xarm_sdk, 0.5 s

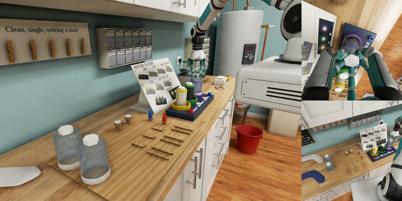R 611 -385 181, 0 0 -100, -91 42 0, 39, tips 0 -26 146, 25 -8 147, 18 23 148, -17 22 148, -25 -8 147. Base. Camera 20 645 416, 66 -68 -33, -72 -69 -3
arm.set_servo_cartesian([610.8, -385.4, 180.9, 179.8, 0.0, -115.1])
arm.set_gripper_position(208)
arm.move_thumb(0.0, -25.7, 146.1)
arm.move_index(25.4, -8.4, 147.0)
arm.move_middle(17.6, 22.7, 147.7)
arm.move_ring(-16.7, 22.1, 147.6)
arm.move_little(-24.9, -7.8, 147.3)
base.move(0.0, 0.0, 0.0)

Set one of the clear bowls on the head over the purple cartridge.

arm.set_servo_cartesian([610.6, -385.1, 187.2, 179.8, 0.0, -101.4])
arm.set_gripper_position(290)
arm.move_thumb(0.0, -35.7, 146.6)
arm.move_index(34.3, -10.8, 146.4)
arm.move_middle(21.7, 29.4, 146.1)
arm.move_ring(-20.8, 27.8, 146.2)
arm.move_little(-34.7, -11.0, 146.7)
